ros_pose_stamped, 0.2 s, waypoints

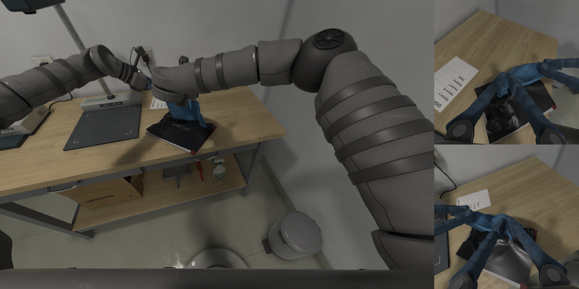R 669 118 184, 78 -4 -63, -5 -100 0, 3. L 723 218 184, 42 -64 -64, -84 -54 0, 4. Camera 99 0 525, 67 0 -74, 0 -100 0
right_pose: {position: {x: 0.6685, y: 0.1183, z: 0.1842}, orientation: {x: 0.901, y: -0.023, z: 0.432, w: 0.009}}
right_gripper: {position: 0.0025}
left_pose: {position: {x: 0.7233, y: 0.2180, z: 0.1841}, orientation: {x: 0.795, y: -0.435, z: 0.371, w: 0.201}}
left_gripper: {position: 0.0038}

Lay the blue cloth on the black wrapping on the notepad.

right_pose: {position: {x: 0.6327, y: 0.1371, z: 0.1445}, orientation: {x: 0.907, y: -0.023, z: 0.420, w: 0.009}}
right_gripper: {position: 0.0014}
left_pose: {position: {x: 0.6875, y: 0.2367, z: 0.1453}, orientation: {x: 0.798, y: -0.440, z: 0.360, w: 0.200}}
left_gripper: {position: 0.0058}
